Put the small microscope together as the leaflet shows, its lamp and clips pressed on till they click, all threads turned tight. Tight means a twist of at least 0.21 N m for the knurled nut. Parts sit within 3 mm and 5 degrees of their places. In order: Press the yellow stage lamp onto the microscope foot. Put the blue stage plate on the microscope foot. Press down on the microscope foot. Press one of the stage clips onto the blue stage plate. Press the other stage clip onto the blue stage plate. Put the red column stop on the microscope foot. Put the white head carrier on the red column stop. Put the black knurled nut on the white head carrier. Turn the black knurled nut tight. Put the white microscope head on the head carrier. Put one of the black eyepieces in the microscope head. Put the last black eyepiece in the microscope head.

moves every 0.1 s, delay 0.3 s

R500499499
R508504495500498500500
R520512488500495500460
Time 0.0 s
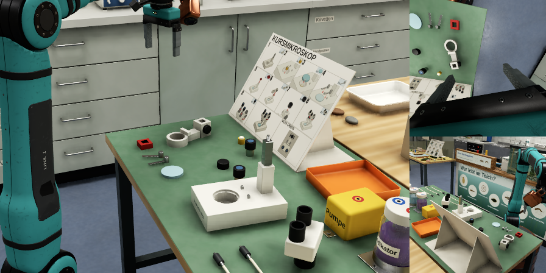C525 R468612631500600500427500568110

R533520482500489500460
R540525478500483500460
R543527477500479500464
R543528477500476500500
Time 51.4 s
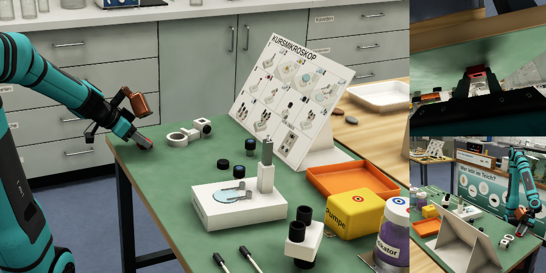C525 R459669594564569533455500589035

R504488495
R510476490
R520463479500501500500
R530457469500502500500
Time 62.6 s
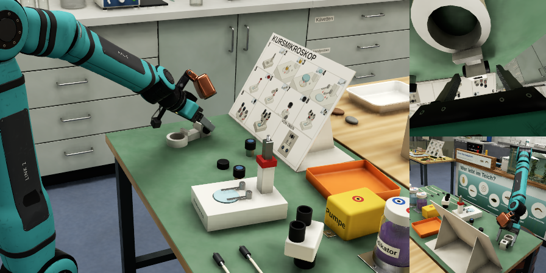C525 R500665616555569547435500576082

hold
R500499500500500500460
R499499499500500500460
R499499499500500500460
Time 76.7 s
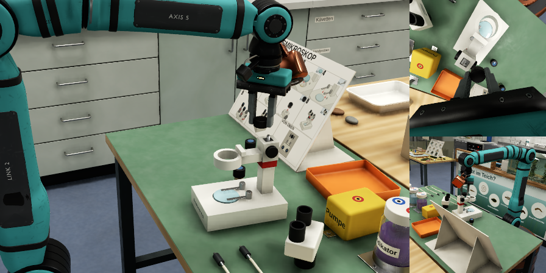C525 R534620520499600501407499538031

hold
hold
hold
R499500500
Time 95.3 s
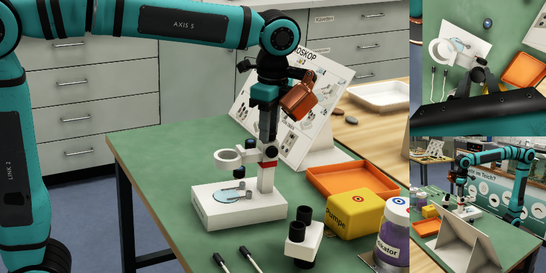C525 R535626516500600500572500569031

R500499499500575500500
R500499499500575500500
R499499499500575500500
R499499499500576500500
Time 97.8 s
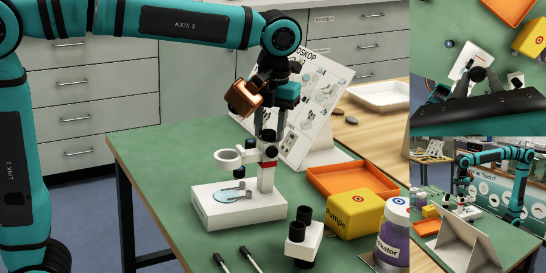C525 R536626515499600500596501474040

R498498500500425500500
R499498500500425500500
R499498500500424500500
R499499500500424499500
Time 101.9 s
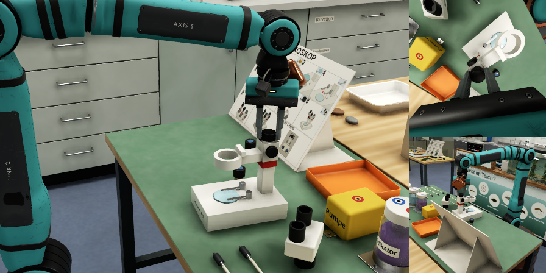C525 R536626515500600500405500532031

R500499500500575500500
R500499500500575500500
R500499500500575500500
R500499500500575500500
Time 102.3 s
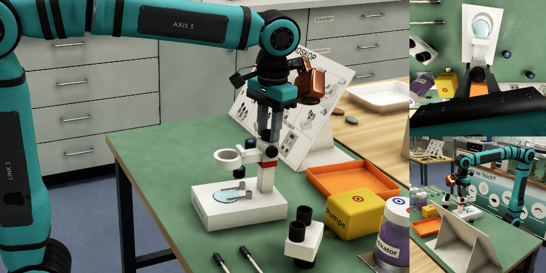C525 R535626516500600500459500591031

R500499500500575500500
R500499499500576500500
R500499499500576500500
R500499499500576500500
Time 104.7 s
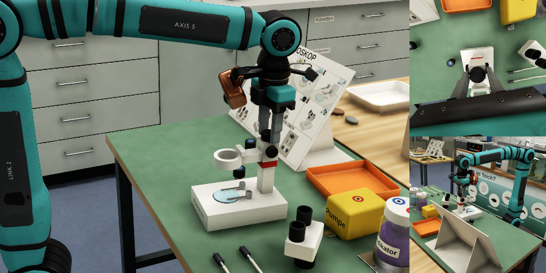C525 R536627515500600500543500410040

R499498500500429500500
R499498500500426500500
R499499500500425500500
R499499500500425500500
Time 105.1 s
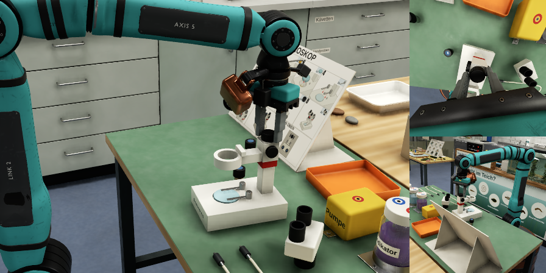C525 R536626516500600500584500446040

R499499500500425500500
R498499500501425500500
R498499500501425500500
R498499500501425499500
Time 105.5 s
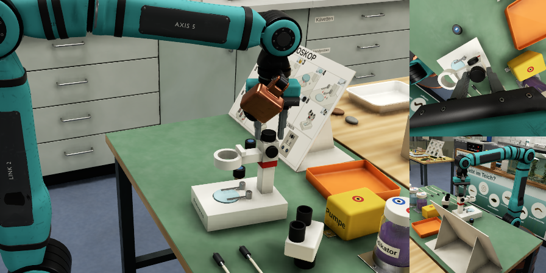C525 R536627516499600500597501524040

R499498500500425499500
R499498500500424499500
R499498500500424499500
R499499500500425500500
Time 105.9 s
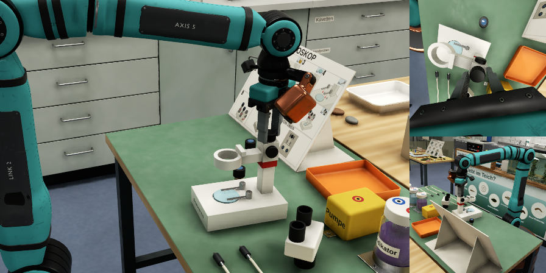C525 R536627516500600500549500587040

R498499499500425500500
R498499499500425500500
R498499500501425500500
R499499500501425500500
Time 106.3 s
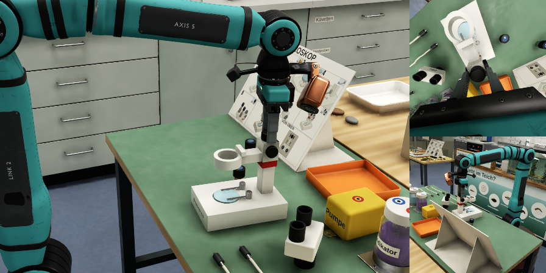C525 R536626516500600500469500595040

R499499500501425500500
R499499500500425500500
R499498500500425500500
R499498500500425500500
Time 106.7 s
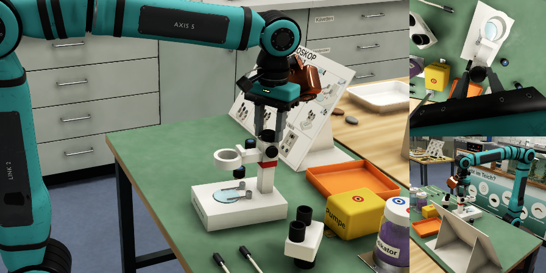C525 R536627516500600500410500543040

R499498500500425500500
R499499500500424500500
R498499500500424500500
R498499500500424500500
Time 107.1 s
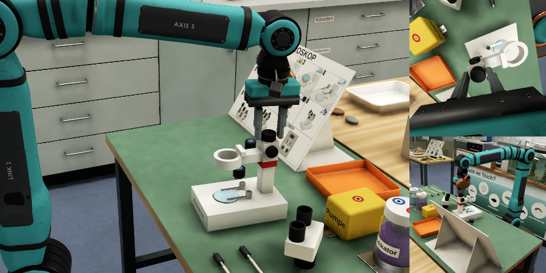C525 R536626516500600500407500463040

R499499500500429500500
R499499499500448500500
R499499500500470500500
hold
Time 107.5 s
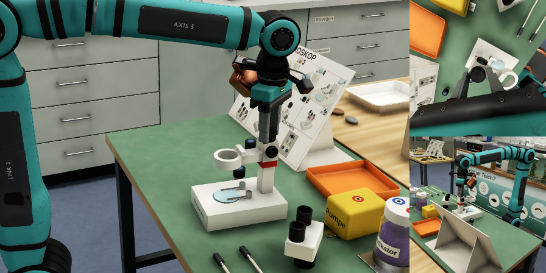C525 R536626516500600500463500407040

R499498500500496500461
hold
hold
hold
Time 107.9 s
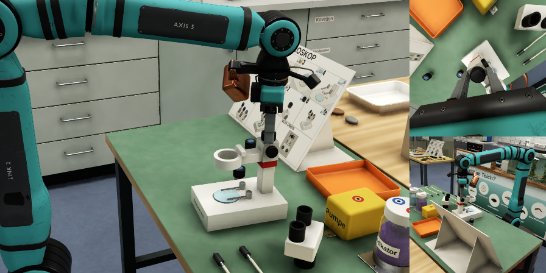C525 R536627516500600500489500401040

R499499500500504500500
R499499500500522500500
R499499500500544500500
R499499500500561500500
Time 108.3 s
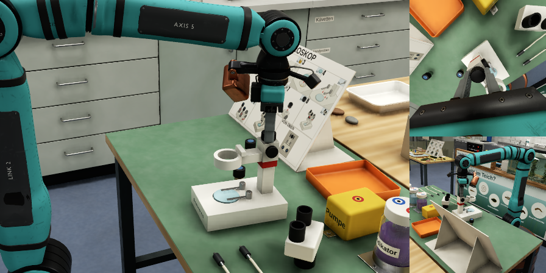C525 R536626516500600500489500401031

R499499500500569500500
R499499500500571500500
R499499500500572500500
R499499500500572500500
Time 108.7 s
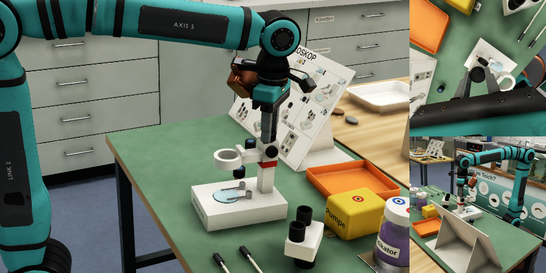C525 R536626516500600500439500421031

R499499500500572500500
R499499500500572500500
R499499500500572500500
R499499500500572500500
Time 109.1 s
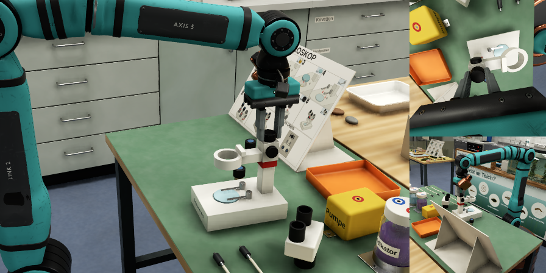C525 R536627515500600500401500486031

R499499500500572500500
R500499500500572500500
R500499500500572500500
R500499500500572500500
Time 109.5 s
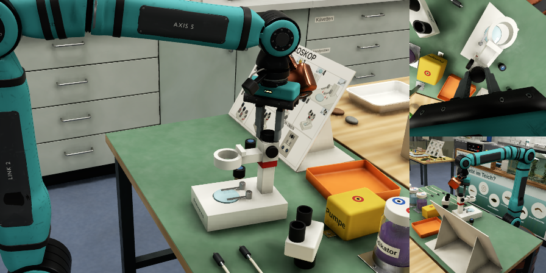C525 R536627515500600500420500560031

R500499500500572500500
R500499500500572500500
R500499500500572500500
R500499500500572500500
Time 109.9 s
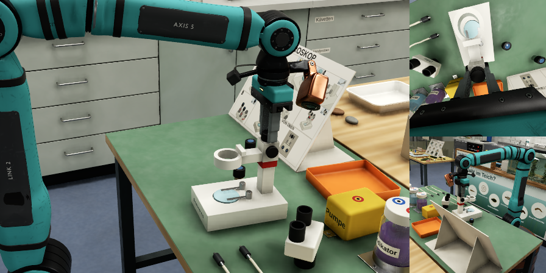C525 R535627516500600500486500599031

R500499499500570500500
R500499499500557500500
R500499499500542500500
R500499499500529500500
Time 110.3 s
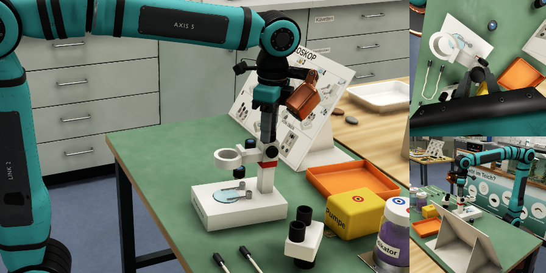C525 R536627516500600500560500580031

R500499499500523500500
R500499499500521500500
R500499499500521500500
R500499499500521500500
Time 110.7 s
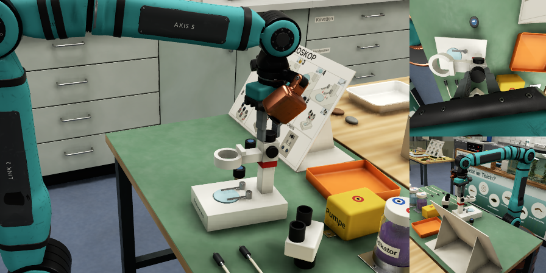C525 R536627516500600500585500553031

R500499499500521500500
R500499499500515500500
hold
hold
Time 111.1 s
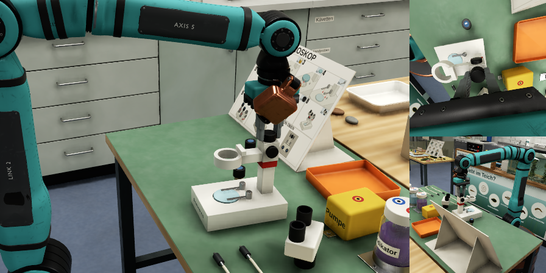C525 R536627516500600500595500530031

hold
hold
R499499500500500500500
hold
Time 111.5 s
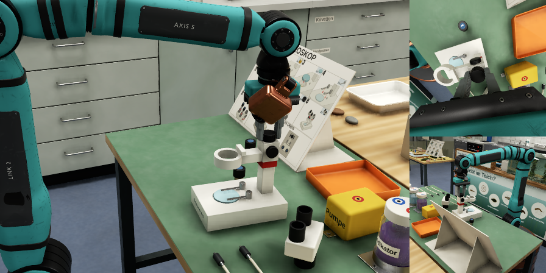C525 R536627516500600500597500524031

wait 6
R499499500500500500515
hold
hold
hold
hold
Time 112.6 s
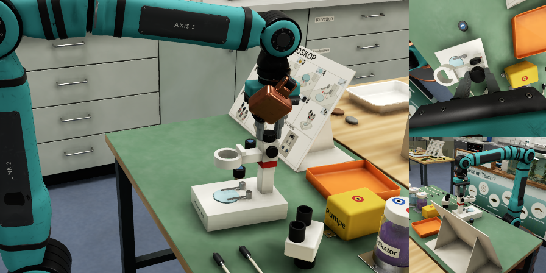C525 R536627516499600500597501523046

R498490498499501499500
R498477496
R496465489496497498500
R493460478492491497500
R490464468488486496500
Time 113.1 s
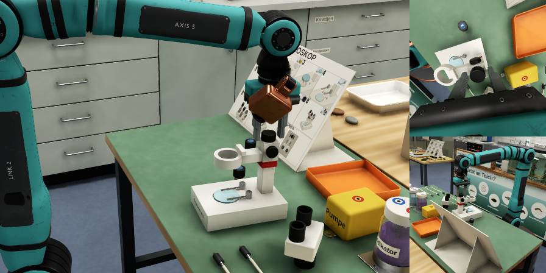C525 R536625515500600500597500523046

R487472461485483495540
R487483457484481494540
R488494456484481493540
R490504456484480492535
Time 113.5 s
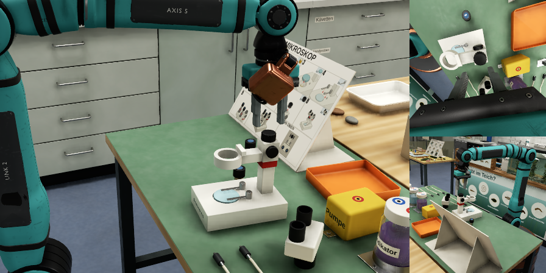C525 R533614507504599490594500534054

R492512457485481491500
R494518459485480490500
R497523462486481489500
R499527465486480488500
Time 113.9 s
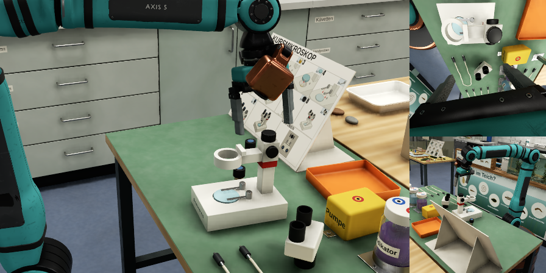C525 R530614494515596476585500553110

R502530468487480487500
R505533471488480487500
R508534473488481486500
R511535476489481486500
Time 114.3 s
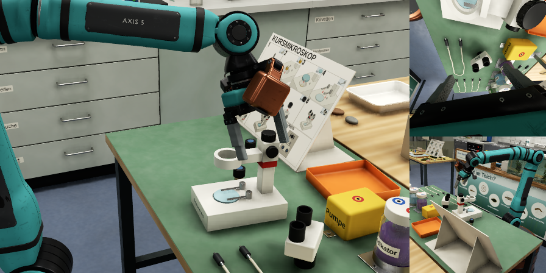C525 R530621482532589467572500570110

R513535478490481485500
R516536480491481485500
R520537481492482485500
R522535484494485488500
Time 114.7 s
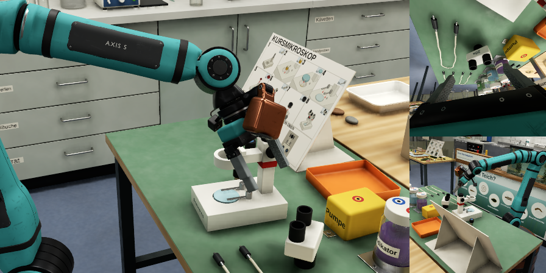C525 R534632474551579466556500583110

R521530488
R515521492499495496500
R509511495
R503504497
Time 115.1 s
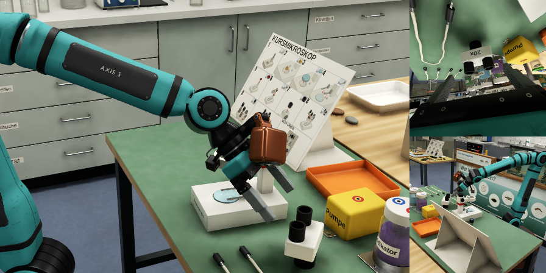C525 R540643469566569470541500591110

R500500499500500499500
hold
hold
hold
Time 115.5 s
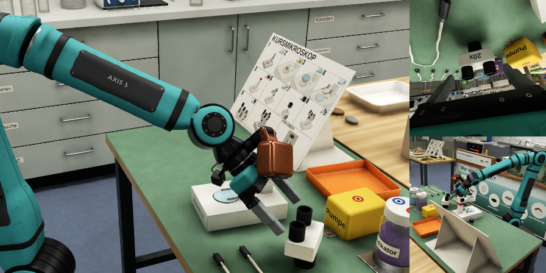C525 R543646468568568471539500592110

R508509496
R517518492
R524526490
R524526490
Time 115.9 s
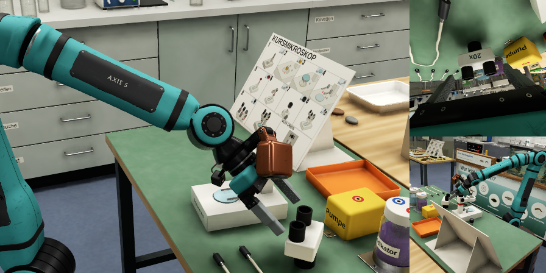C525 R543647468568567471539500592110

R519521491
R515516493
R510511494
R507508496
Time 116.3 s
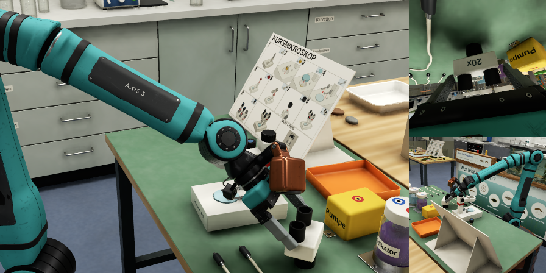C525 R550655465568567471539500592110

hold
R501501499
hold
R500499500500500500460
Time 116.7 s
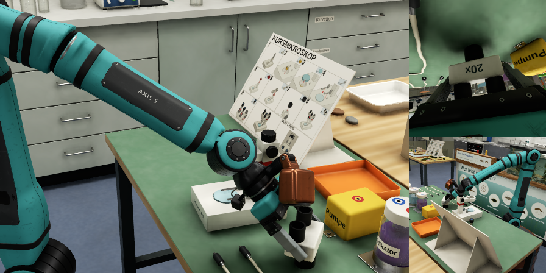C525 R553658463568567471539500592110

R499499500500500500460
R499499500500500500460
R499499500500500500460
R499499500500500500490
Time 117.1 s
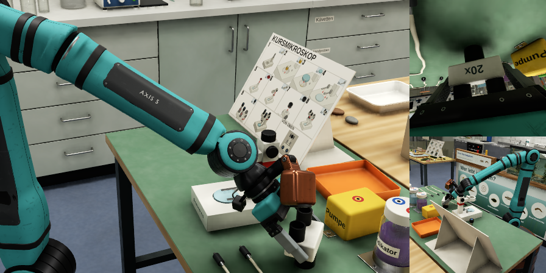C525 R554658463568567471539500592092

R499499500500500500490
R499499500500500500490
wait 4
R496482503500498500500
R493465508500495500500
R486447516500490500500
R478439525500485499500
R472438533500480499500
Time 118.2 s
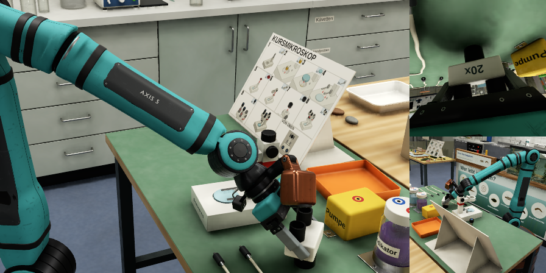C525 R554657464568568472539500592092

R468440539500478499500
R465443543500477500500
R463446545500477500500
R460450548501477500500
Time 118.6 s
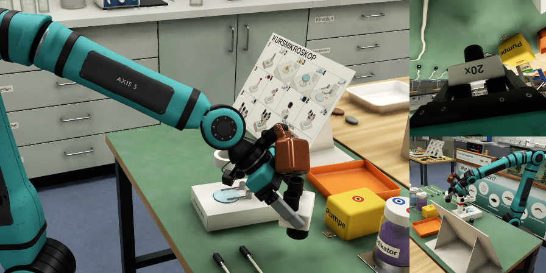C525 R547640471572568482524500597092

R457455550501477499500
R455460552501477499500
R453466553501477499500
R454476551500480500500
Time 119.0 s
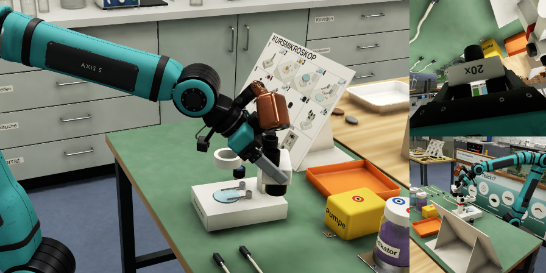C525 R536624485574568500500500600092

R457487547500483500500
R468499535
R479507522501494500500
R490509510
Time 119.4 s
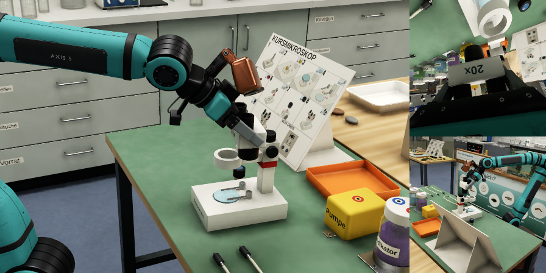C525 R522614502572567517477500597092

hold
hold
hold
hold
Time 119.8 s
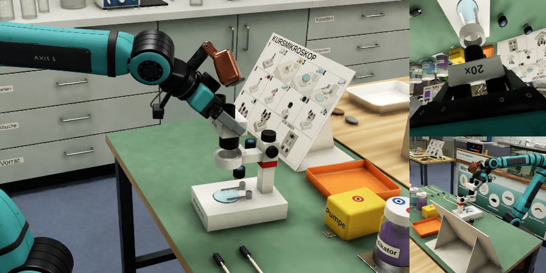C525 R515616509571567522470500595092

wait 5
R500500499
R500502499
R500504499500501501500
R500505499
R499506500
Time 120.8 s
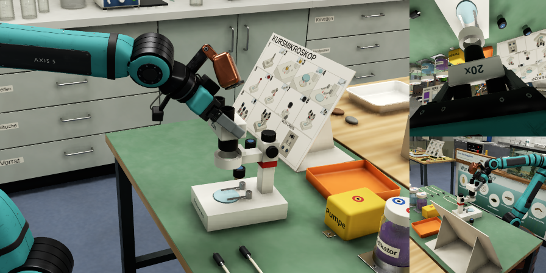C525 R515616509571567522470500595092

R499506500500500500500
R499506499
R499506499
R500506499
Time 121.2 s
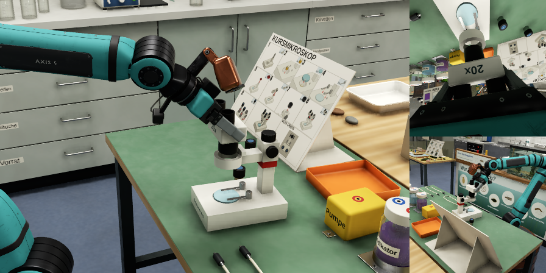C525 R515619509570568522471500596092

R500506499
R500506499
R499506499
R499506499
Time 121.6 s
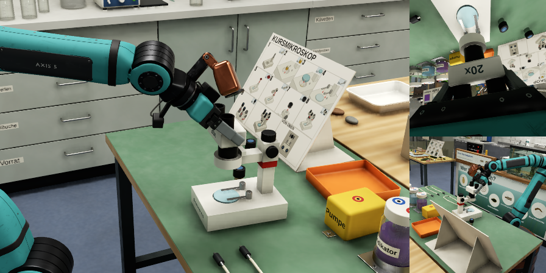C525 R516621509570568522471500596092

R499507499
R499507499
R499507499
R499506500
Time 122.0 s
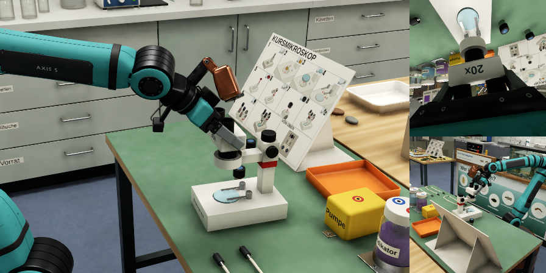C525 R515623509570568522470500596092

R499506500
R500506499
R500506499
R500506499
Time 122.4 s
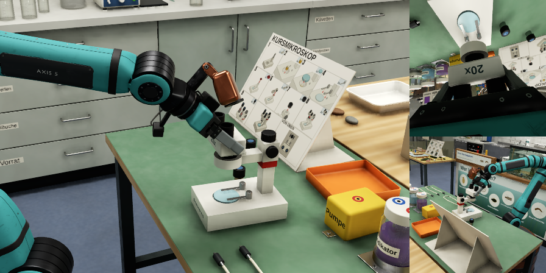C525 R515626509570568522471500596092

R499506499
R499506499
R499506499
R499505499
